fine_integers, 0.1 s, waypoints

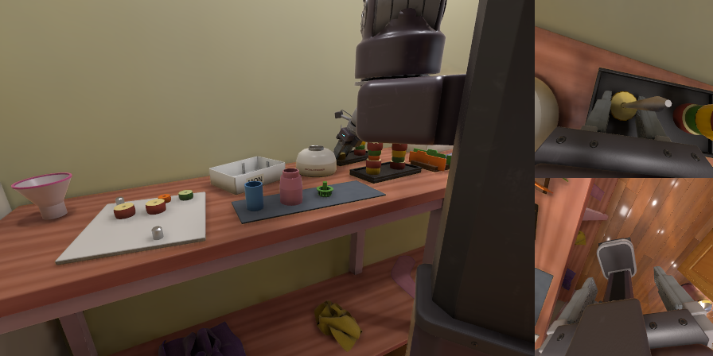R 327 -124 1107, 0 0 -100, 0 -100 0, 94. L 563 402 892, 28 47 -83, 86 -51 0, 40. Base. Camera -461 147 1141, 82 48 -31, 49 -87 -5
32686,-12439,110750,31402,3,-19,9400,56327,40239,89192,-24012,-13674,-7266,4000,0,0,0

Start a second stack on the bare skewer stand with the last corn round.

32738,-12411,110712,31405,2,-12,9400,56378,40228,88999,-24069,-13667,-7183,6100,-22,25,-9
